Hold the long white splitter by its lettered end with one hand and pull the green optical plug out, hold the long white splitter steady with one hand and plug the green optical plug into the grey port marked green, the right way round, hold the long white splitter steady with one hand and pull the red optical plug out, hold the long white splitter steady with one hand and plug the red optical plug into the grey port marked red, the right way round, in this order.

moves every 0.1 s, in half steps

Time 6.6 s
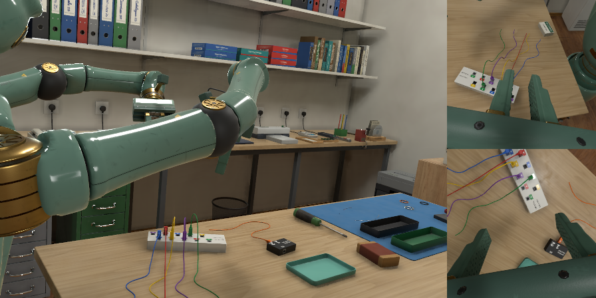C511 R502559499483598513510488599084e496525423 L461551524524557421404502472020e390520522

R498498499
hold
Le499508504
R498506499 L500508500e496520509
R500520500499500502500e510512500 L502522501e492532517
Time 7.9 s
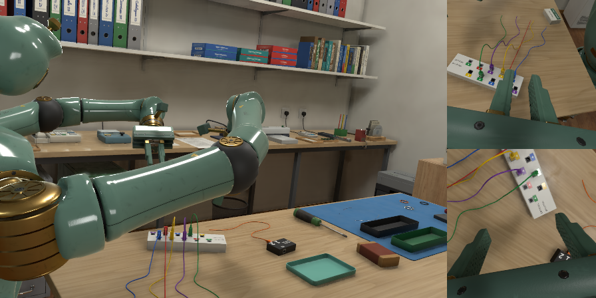C511 R503578499482598512510489599084e506540422 L461570524524556421404501472020e384542534

R498530499499500502500e519530502 L501532498e493542520
R498536499e520534500 L500536497e491548521
R498536499e520534500 L498536499e491550521
R498530499e520532500 L497532500e493548520
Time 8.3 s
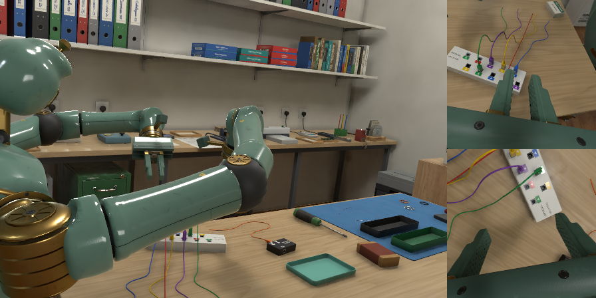C511 R503586499482598512510490599084e510547421 L461578524524556421404501472020e382552538

R498530499e520532500 L498530499e494548521
R500536497e521536499 L500536497e494554521
R498538499e521536499 L500538497e494554521
R498536499e520534500 L497536498e494556521
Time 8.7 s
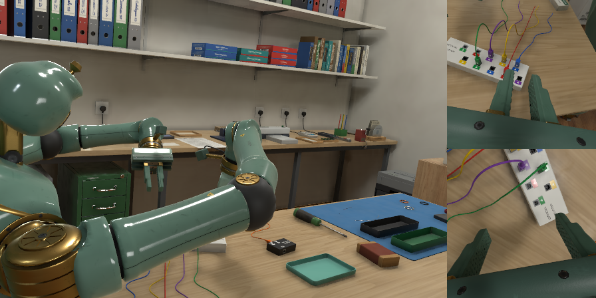C511 R503594499482598512510490599084e514554421 L461586524524556421404501472020e381563543

R497532498e520534500 L497532498e495556519
R497530498501500498500e518532499 L497530498e495556519
R497522498e518526499 L498524496e498552519
R498510496e511514498 L498512496e497542513
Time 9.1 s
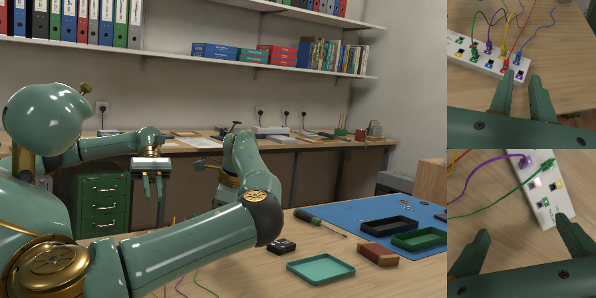C511 R503600499482598513510489599084e518561421 L461592524524556421404501472020e380575547

R498500496 L497500498501500498500e502522507
hold
R497498498 L498498496
R500504500500500500500
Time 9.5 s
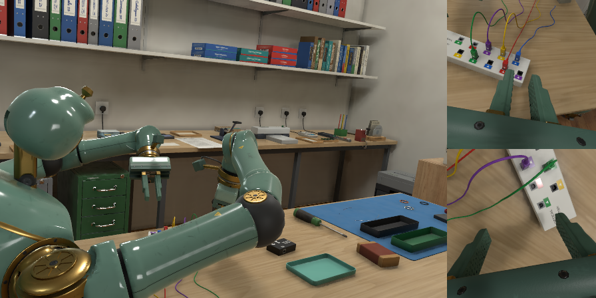C511 R502599499483598513510489599084e519561420 L461591523525557421404502472020e380578548

R500502500
R498500503498498499500
R495502516497492498500
R495508534494486495500 L498500499
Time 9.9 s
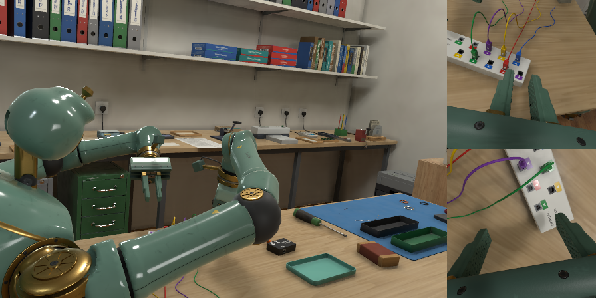C511 R502600501483598510506491599084e518561423 L461592524524557421404502472020e380578548

R495512549490480490500
R494516554488478489500
R494524551489478492500
R495534539492484497500
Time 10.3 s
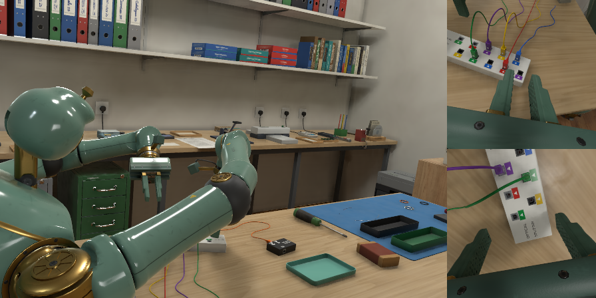C511 R501605512488599499490499599084e506559438 L461592524524557421404502472020e380578548

R498546519496492502500
R499550504498498506500
R500540500500500507500
R498526499
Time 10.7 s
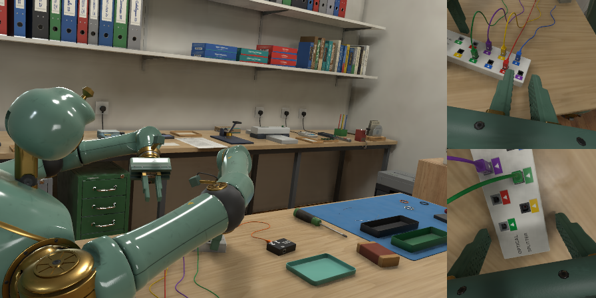C511 R501613514484599497488501599084e504565442 L461592523524557421404502472020e380578548

R498512499
R498502499502500501500
hold
hold
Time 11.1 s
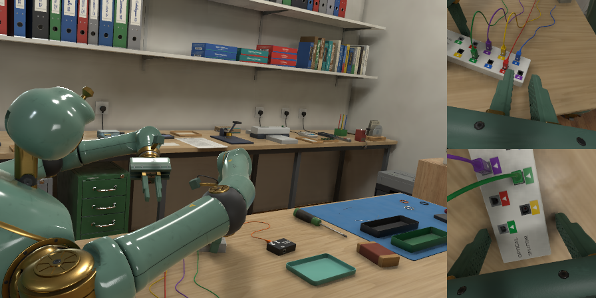C511 R501615514483598498488500599084e505566442 L461592524524557421404502472020e380578548

R501500498500500500473
hold
hold
R498498499
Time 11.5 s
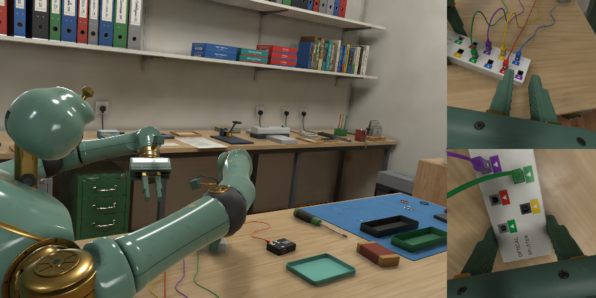C511 R501615514483598498488500599060e505566442 L461592524524557421404502472020e380578548

R497498498499500502500
R491498496500502507500 L498498499
R484498491498502516500
R480500487497502523500
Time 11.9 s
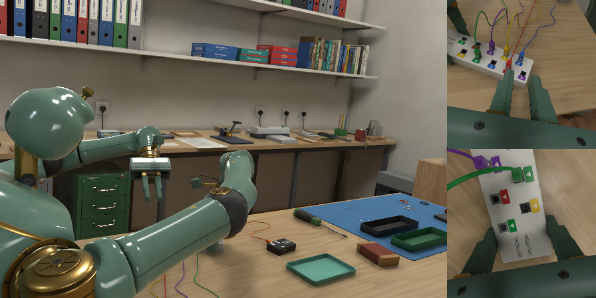C511 R499615512475597497489500599060e505567442 L461592524524557421404502472020e380578548

R474500485497502530500
R472500484497504533500
R472500484496504535500
R469500484496504535500
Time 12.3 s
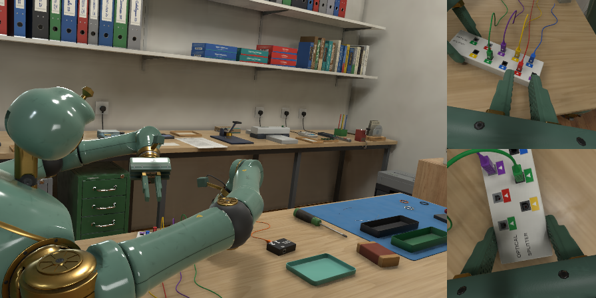C511 R493615509453588496491500600060e508571440 L461592524524557421404502472020e380578548

R469500484497504533500
R471498483499504534500
R471498483498504536500
R471498483498504536500
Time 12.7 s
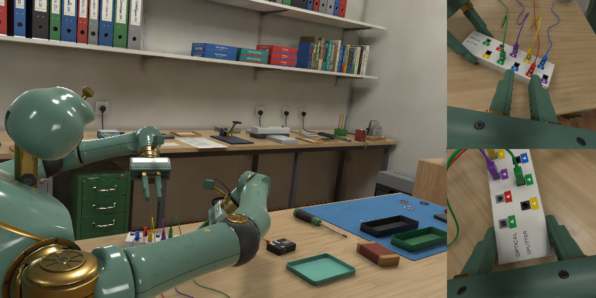C511 R487615506432574496495500600060e512578437 L461592524524557421404502472020e380578548

R471498483499504534500
R472498484499504534500
R474500485499504532500
R477500487498502526500
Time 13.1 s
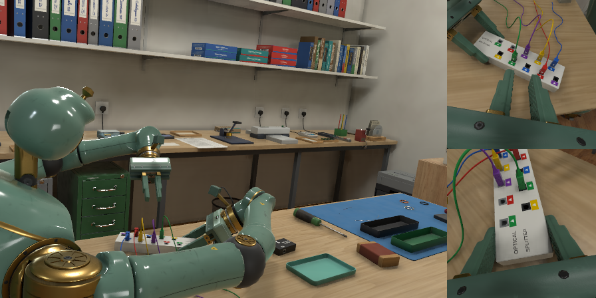C511 R481615503417556498497500600060e515586433 L461592524524557421404502472020e380578548

R483500489500502520500
R486500492501502516500
R491500496500500510500
R495500496501500506500
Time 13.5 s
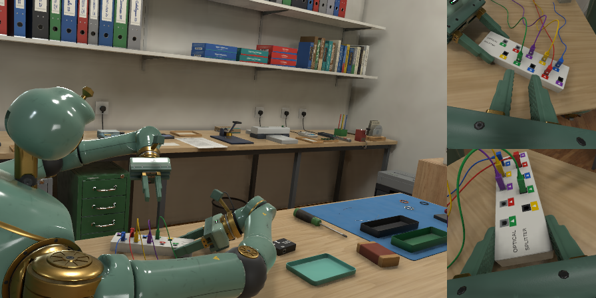C511 R479614502412547498498501600060e516591431 L461592524524557421404502472020e380578548

hold
hold
hold
hold
hold
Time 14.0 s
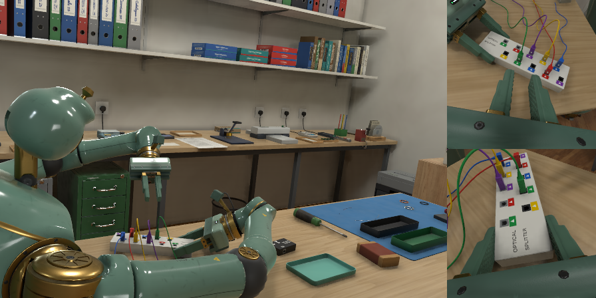C511 R479614502412547498498500600060e516591431 L461592524524557421404502472020e380578548

R498500499500500500490 L505508486502506501500
R498500499500500500490 L512520471502514501500
R500500500500500500490 L517532455500522503500
L521540446500526503500
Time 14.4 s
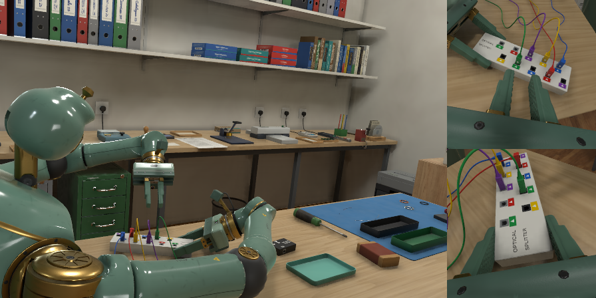C511 R479614502412547498498501600060e516591431 L463596518517557420402501481020e385579547

L522544444502526504500
L520538450502524504500
R498504499501500498500 L514530458502518501500
R498506499502500497500 L509524464500512500500
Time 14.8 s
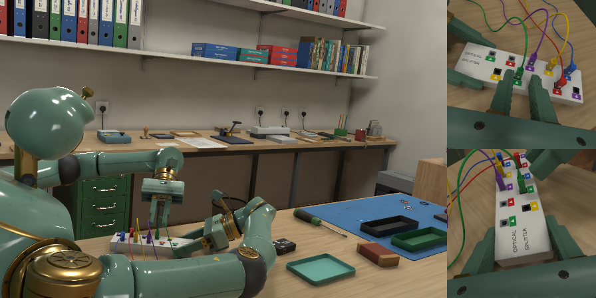C511 R479614502412547498498501600060e516591431 L467603508502558419400499497020e395581543

R498508499501500496500 L503520470
R500510500502500494500 L500516477
L500508487
hold
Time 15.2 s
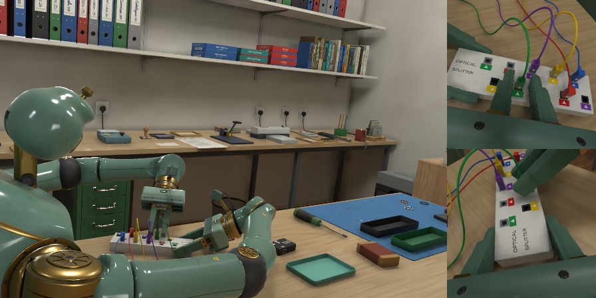C511 R479614502412548498498500600060e516591431 L467608503499558419400499500020e396584543

R500510500501500496500
hold
L498498499500500500480
hold
hold
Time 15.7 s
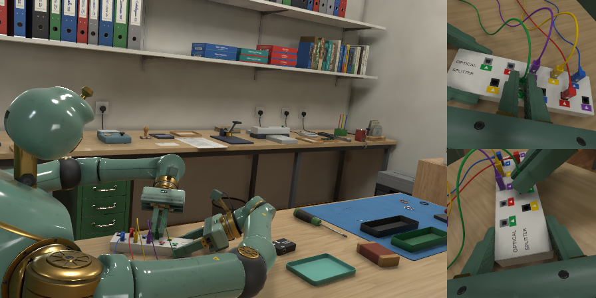C511 R479614502412548498498501600060e516591431 L467608502499558419400499500008e396584543

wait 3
L500496500
L500492500
L500484500
L500478500
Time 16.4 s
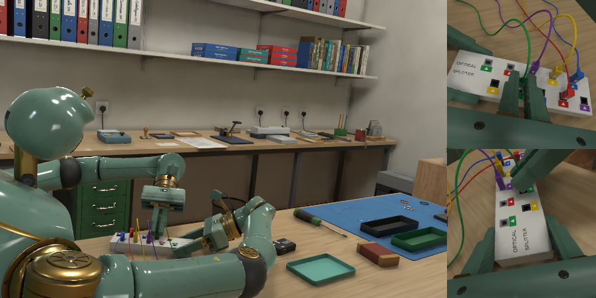C511 R479614502412548498498500600060e516591431 L467606502499558419400499500008e396583543

L500474500500500500500
L501480498
L501486498
hold
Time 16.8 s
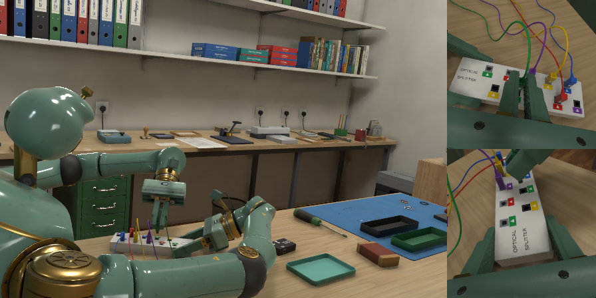C511 R479614502412548498498501600060e516591431 L467602502499558419400499500008e397581543

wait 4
L500502500
hold
hold
hold
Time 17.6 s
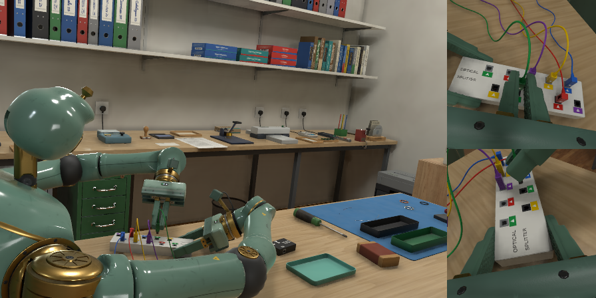C511 R479614502412548498498501600060e516591431 L467603502499558419400499500008e397581543

L518498493
L537498485
L550500478
L549502475
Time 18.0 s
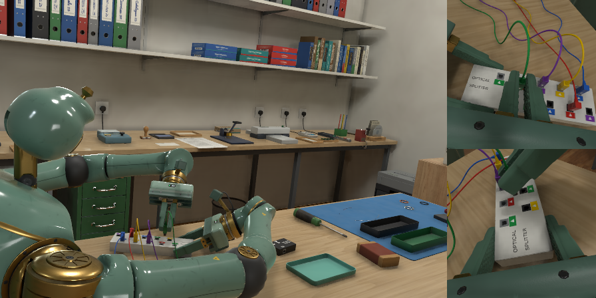C511 R479614502412548498498501600060e516591431 L474602499498558419400499501008e403581539

L538508476
L522512481
L508510489
hold
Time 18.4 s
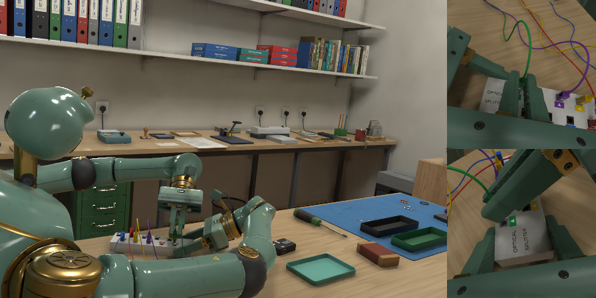C511 R479614502412548498498501600060e516591431 L479604495499558419400499501008e408582536

L500500500
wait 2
L500502500
L500506500
L500508500
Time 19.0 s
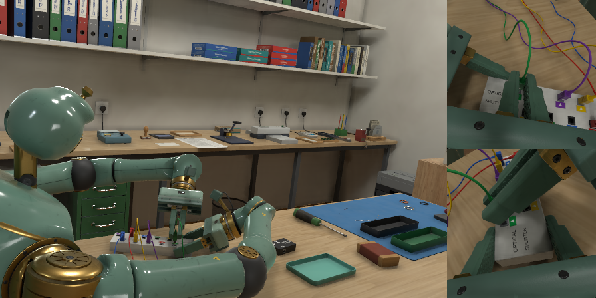C511 R479614502412548498498501600060e516591431 L479605495499558419400499500008e408582536

L500510500
L500510500
L500514500
L500516500
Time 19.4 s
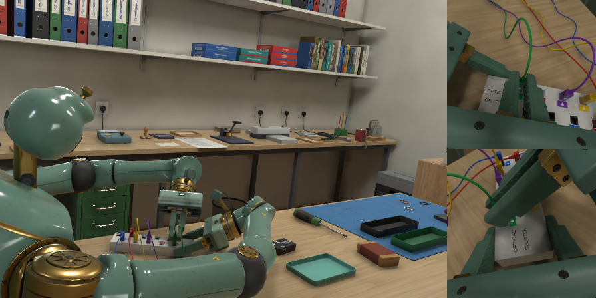C511 R479614502412548498498500600060e516591431 L479606495499558418400499501008e408583536

L500520500
L500520500
L500514500
L500510500
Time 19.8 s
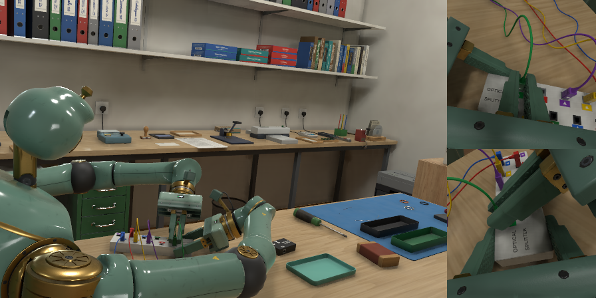C511 R479614502412548498498500600060e516591431 L479608495499557418400499500008e408584536

L500504500
hold
hold
L500500500500500500500
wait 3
L500500500500500500512
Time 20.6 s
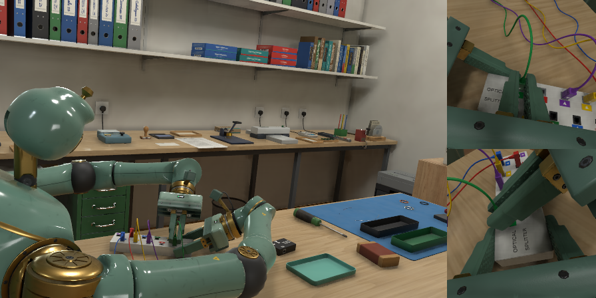C511 R479614502412548498498501600060e516591431 L479608495499558418400499500008e408584536

hold
hold
hold
L501498506
L500492520
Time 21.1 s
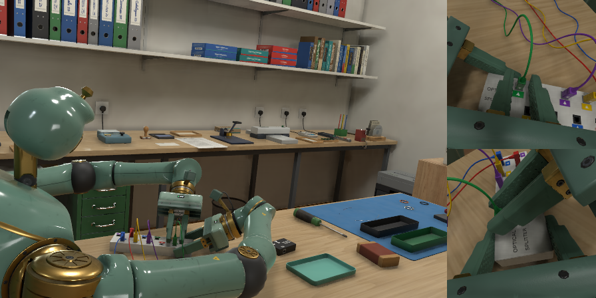C511 R479614502412548498498501600060e516591431 L479608496499558418400499500020e408583536

R500512500 L496482538
R500514500501500496500 L492472554
R500518500 L478470556498500499500
R500522500502500494500 L448480541
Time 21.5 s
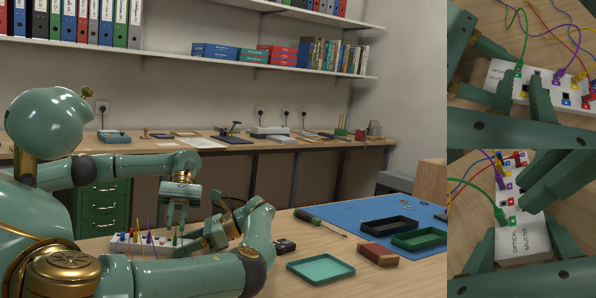C511 R479614502412548498498500600060e516591431 L478603504499558418400499500020e407579537

R500524500 L423494525
R499524502500500493500 L415500513
L420502507
L431504505
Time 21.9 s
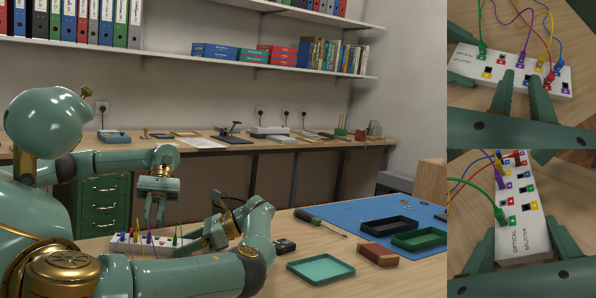C511 R479615502413549499498500600060e516590431 L461602510500557418400500500020e390581545

R500524500 L445502506
L460502502
L474502501
L490500500
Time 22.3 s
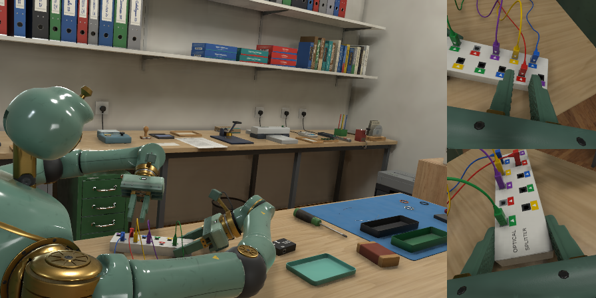C511 R479615502413550499498500600060e516590431 L452602511500557418400500500020e381582548

L497500500
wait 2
L502500501
hold
L502506491
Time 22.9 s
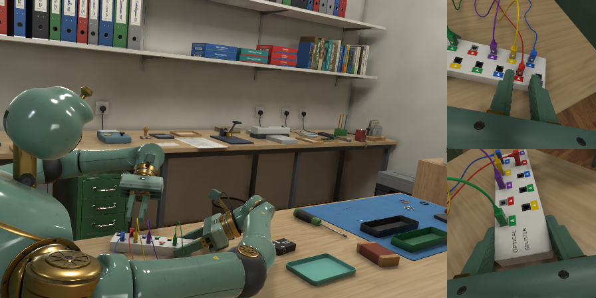C511 R479615502413550499498500600060e516590431 L451602511500557418400500500020e381582548

L503514480502500501500
L502520474
L503520472
L503518477
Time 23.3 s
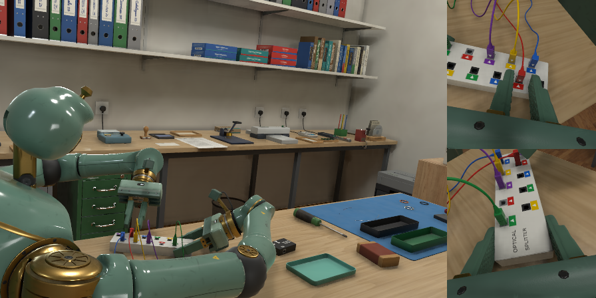C511 R479615502413550499498500600060e516590431 L451605506499558418400499500020e380585548

L502514481
L501510488
hold
L502500501501500498500
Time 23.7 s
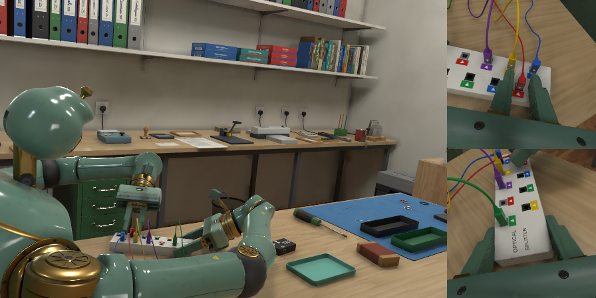C511 R479615502413550499498500600060e516590431 L451608503499558418400499500020e380586548

L502500501
L502500501500500500480
hold
hold
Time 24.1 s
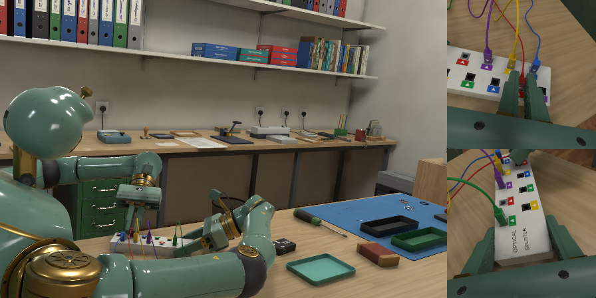C511 R479615502413550499498500600060e516590431 L451607503499558419400500501008e380586548

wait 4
L502502501
hold
L503504502
hold
hold
L503500502
L503494502
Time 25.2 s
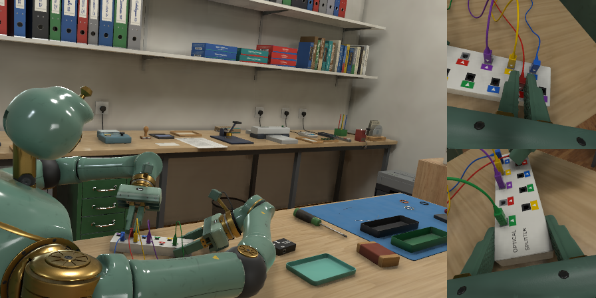C511 R479615502413550499498500600060e516590431 L451607503499558418400500501008e381586548

L502488501
L502482501
L502476501
L502476501
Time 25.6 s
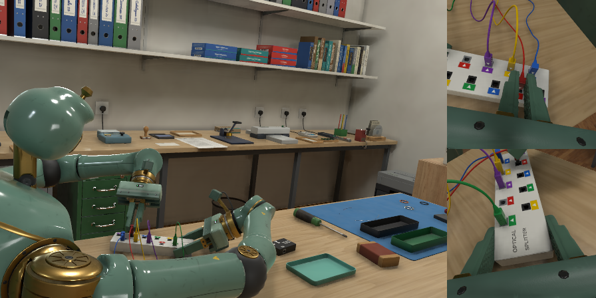C511 R479615502413550499498500600060e516591431 L451604503500558419400500500008e381585548

L502486501
hold
hold
hold
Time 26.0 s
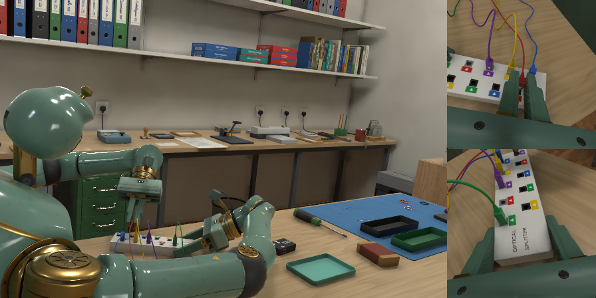C511 R479615502413550499499500600060e516590431 L451602503500558419400500500008e381584548

L500484503
L500462503
R499516502 L502440504
R499512502 L510428507
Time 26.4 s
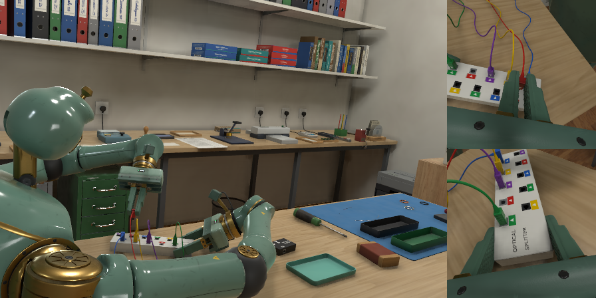C511 R479615502413550499499500600060e516590431 L452595503500558419400500500008e382580547

R499508502 L538442506
R500504500 L569466502
L587492498
L586512493
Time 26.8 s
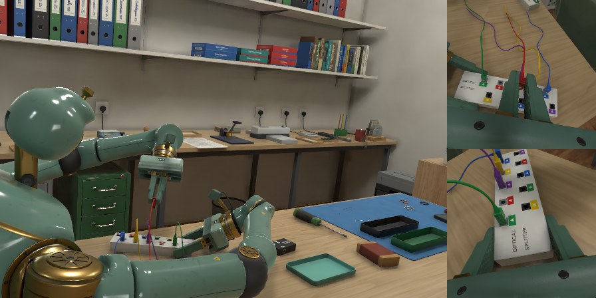C511 R479615502413550499499500600060e516590430 L466587504499558418400499501008e395574543

L557540475
L528562461
R497502500 L508566463e496540505
L501558476e491532506
